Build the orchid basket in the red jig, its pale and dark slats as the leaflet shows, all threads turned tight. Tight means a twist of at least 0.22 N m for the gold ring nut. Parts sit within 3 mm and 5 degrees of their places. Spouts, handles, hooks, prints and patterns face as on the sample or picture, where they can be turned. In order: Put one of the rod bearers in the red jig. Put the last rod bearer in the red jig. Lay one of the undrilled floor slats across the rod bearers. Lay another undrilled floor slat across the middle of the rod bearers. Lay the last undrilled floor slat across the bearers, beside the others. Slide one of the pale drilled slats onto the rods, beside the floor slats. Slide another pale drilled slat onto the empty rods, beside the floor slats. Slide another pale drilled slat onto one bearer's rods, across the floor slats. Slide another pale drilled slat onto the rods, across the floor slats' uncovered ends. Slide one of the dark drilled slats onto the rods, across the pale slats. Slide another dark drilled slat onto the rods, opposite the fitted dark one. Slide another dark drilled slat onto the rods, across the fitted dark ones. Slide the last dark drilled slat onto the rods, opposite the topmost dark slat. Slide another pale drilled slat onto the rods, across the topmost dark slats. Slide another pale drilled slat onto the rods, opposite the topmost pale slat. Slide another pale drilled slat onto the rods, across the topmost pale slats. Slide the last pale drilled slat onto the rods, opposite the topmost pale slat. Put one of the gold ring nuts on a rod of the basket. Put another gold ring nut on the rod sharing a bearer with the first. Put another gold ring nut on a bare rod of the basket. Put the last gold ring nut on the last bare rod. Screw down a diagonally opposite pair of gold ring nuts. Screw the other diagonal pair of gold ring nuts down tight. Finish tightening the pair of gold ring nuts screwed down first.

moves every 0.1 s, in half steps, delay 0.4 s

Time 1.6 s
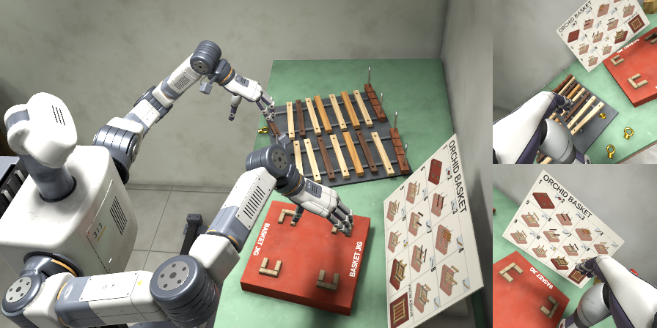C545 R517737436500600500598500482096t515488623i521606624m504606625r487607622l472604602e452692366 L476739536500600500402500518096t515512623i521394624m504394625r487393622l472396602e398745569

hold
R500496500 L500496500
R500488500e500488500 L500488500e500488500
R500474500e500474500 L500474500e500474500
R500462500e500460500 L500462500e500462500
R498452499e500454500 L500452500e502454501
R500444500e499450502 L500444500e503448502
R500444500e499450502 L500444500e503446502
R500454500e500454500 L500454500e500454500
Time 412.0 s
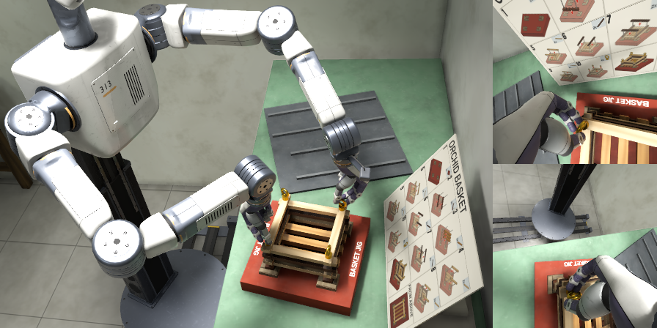C545 R481758442529588463456547577014t514530626i524556625m507562626r490541562l479539556e415700398 L532757467455588489418454465009t516466625i524439626m506445625r490459559l478460553e502670534

R505502503500510500500t502507498l500500501 L501504498499514502500t498495498m500499500r500500502l500500502
R506502501500510500500r500499502 L501504498499514502500
R508502502501512498500t503510498i500499500m499495499r500499501 L501504498499514502500r500500502l500501502
R508500502501512498500t505515496i499497499m499494498r500500499l501500499 L499504497499512502500t498492498m500501500
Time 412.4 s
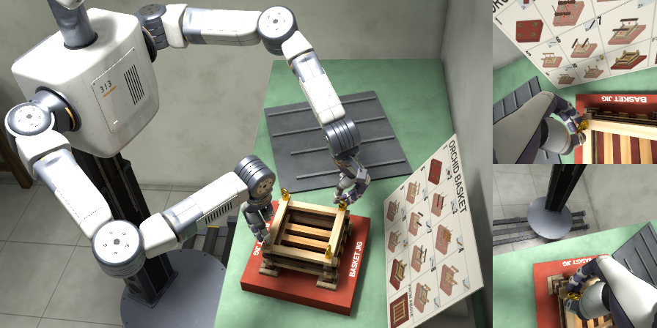C545 R481757442527588461462547580014t514529626i524556625m507562626r490541561l479540555e415701398 L533757467454588493416454472010t516467625i524439626m506445625r490459560l479460554e502670534

R508502502501512498500t506519495i499496499r500500497l501501498 L501504498499512502500t499489497i499505499m500502499r500500499l500500499
R508502502499512497500t506516496 L501504498499512502500t499488497i499506499m500503499r499500497l501499498
R507502504499512497500r500500497l500500498 L501504498499514502500i499506498
R505502503500512500500t504513496r500501497l500500498 L500504500499514502500t498490497m500501500r500500497l501499498
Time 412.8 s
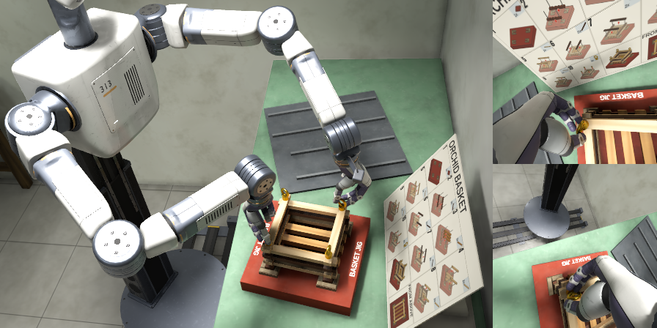C545 R481757442524588459467547582015t514529626i524556625m507562626r490541563l478540556e415701398 L533757467453588497414454480011t516468625i524439626m506444625r490459563l478460557e502670534

R505502503500512500500t503513496i500501500 L500506500499512502500t498492497i500505498m500499500l500500498
R505502503500512500500t502512497l500501498 L501504498499512502500t498494498i500505499m500498501r500499499l500500499
R507502504501512498500t502511497i500502500r499501499 L501504498502514501500t497494498i500504499
R507502504501510498500t502513497i500501500 L501504498502514501500t498491498i499505499r500500501l500500501
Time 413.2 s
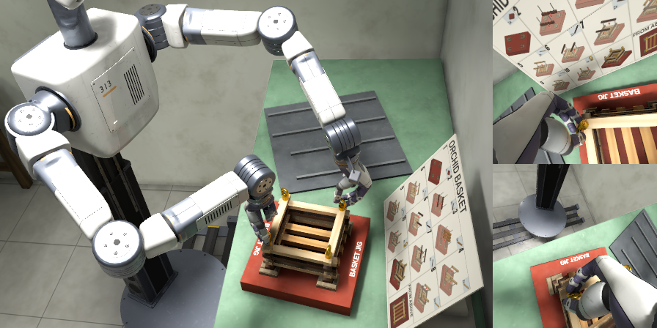C545 R482757442521588458473547584012t516531625i523552624m508562626r490541559l479541554e415701398 L533757467453588501412454488009t517466625i524439626m506447624r490459560l479460555e502671535

R507502504499510497500t503514496 L501504498499512502500t498490497m500501499
R508502502498512499500t504517495i500499500m498492498r500501499 L501504498499512502500t498491497r500500499l500500499
R508502502500512500500m498492497 L500504500499512502500t498492498
R504502500500500500500t502517494i500498499 L504502500500500500500m500499501l501500500
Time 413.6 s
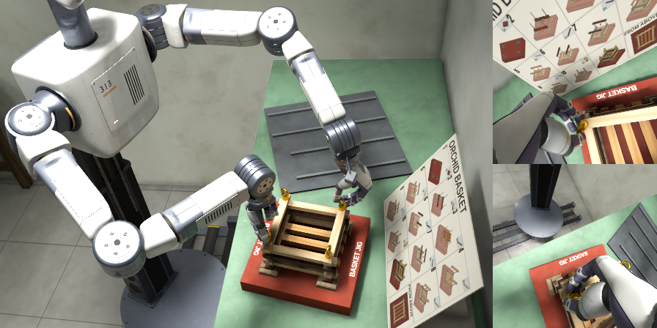C545 R481757442518588457478547586012t517530625i523553624m508562626r490542557l478542552e415702398 L533757467453588504412454495010t517467625i524439626m506445624r490458559l478460554e502671535

R506502497500492500500t494505498m499493497 Lm500500501
hold
Lt497492497
Ll500499499
